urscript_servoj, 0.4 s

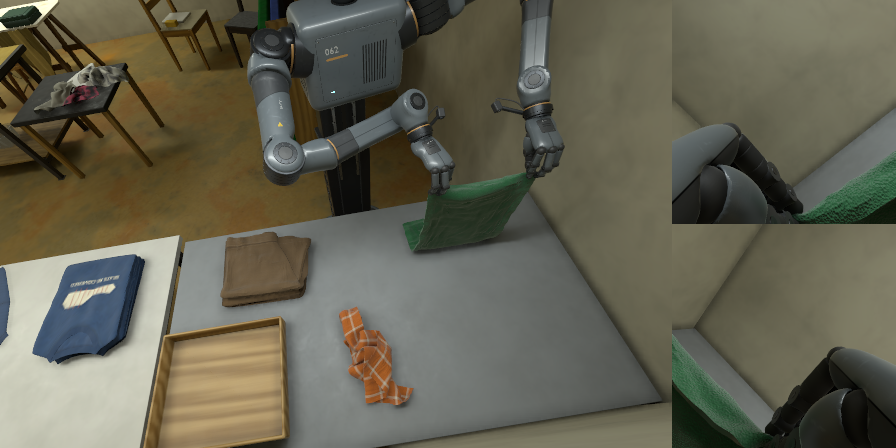R joints 66 26 -88 121 10 -99 103, 457 104 352, 31 2 -95, 95 8 31, 1, tips 18 36 125, 24 53 126, 6 55 125, -13 48 121. L joints 107 115 -147 123 -30 -10 119, 504 342 355, 31 -6 -95, -93 19 -31, 0, tips 14 -38 124, 24 -51 125, 6 -52 125, -13 -47 121. Torso joints 857. Base. Camera 903 -262 999, -56 9 -82, 31 95 -10
servoj([1.1464, 0.4555, -1.5318, 2.1133, 0.1659, -1.7257, 1.7905]) # right
rq_move(252) # right
set_thumb([0.018, 0.036, 0.125]) # right
set_index([0.024, 0.053, 0.126]) # right
set_middle([0.006, 0.055, 0.125]) # right
set_ring([-0.013, 0.048, 0.121]) # right
servoj([1.8683, 2.0146, -2.5611, 2.1505, -0.5257, -0.1813, 2.0713]) # left
rq_move(255) # left
set_thumb([0.014, -0.038, 0.124]) # left
set_index([0.024, -0.051, 0.125]) # left
set_middle([0.006, -0.052, 0.125]) # left
set_ring([-0.013, -0.047, 0.121]) # left
set_torso([0.857])
set_base([0.000, 0.000, 0.0000])

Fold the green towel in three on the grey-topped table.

servoj([1.1428, 0.4384, -1.5366, 2.1177, 0.1617, -1.7457, 1.7957]) # right
rq_move(255) # right
set_thumb([0.022, 0.077, 0.104]) # right
set_index([0.022, 0.028, 0.114]) # right
set_middle([0.006, 0.043, 0.119]) # right
servoj([1.8219, 2.0576, -2.5274, 2.1862, -0.4771, -0.1887, 1.9881]) # left
set_thumb([0.022, -0.076, 0.105]) # left
set_index([0.022, -0.028, 0.114]) # left
set_middle([0.006, -0.040, 0.118]) # left
set_base([0.006, 0.000, -0.0037])
